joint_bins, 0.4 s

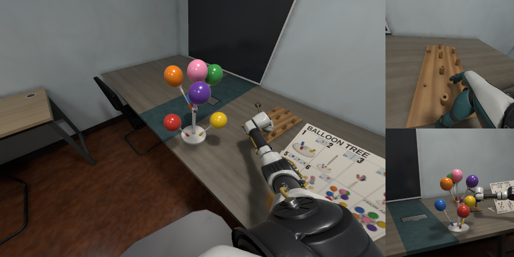R joints 24 43 55 -2 -61 108, 459 -721 63, 43 -16 -89, -31 -95 2, 96, tips 15 -11 123, 24 105 124, 6 106 126, -10 41 65, -22 39 59. Torso joints 322. Base. Camera 92 -41 674, 63 -30 -72, -42 -91 2

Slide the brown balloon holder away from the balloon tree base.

103 154 182 156 88 134 255 128 128 128 128 128 128 128 128 128 128 127 128 128 128 129 128 128 128 128
